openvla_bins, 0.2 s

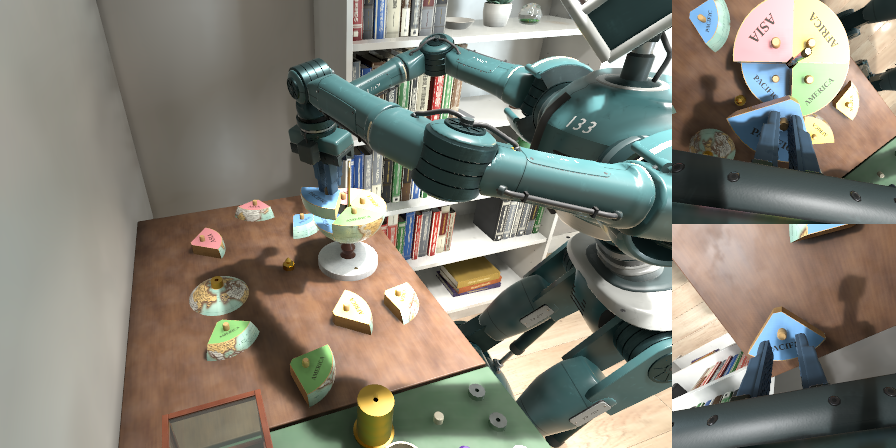R -11 -118 1207, 0 84 54, -100 4 -6, 26. L -15 -73 850, 12 75 64, 79 32 -52, 11. Base. Camera 616, -1 -85 -53

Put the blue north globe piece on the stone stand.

128 128 128 128 128 128 60 123 128 151 128 162 149 0 128 128 128
